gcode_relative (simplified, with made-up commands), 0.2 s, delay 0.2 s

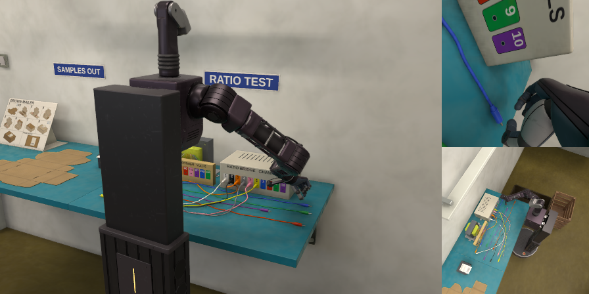R 543 -308 38, 3 -54 -84, 100 6 0, 9, tips 15 24 90, 14 55 92, 5 37 62, -8 34 56, -18 33 51. Base. Camera -935 -717 724, 84 46 -30, 48 -88 0

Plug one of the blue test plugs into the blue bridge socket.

G91 G1 X1.1 Y0.1 Z-15.7 A0.0 B0.0 C0.0 S9.9
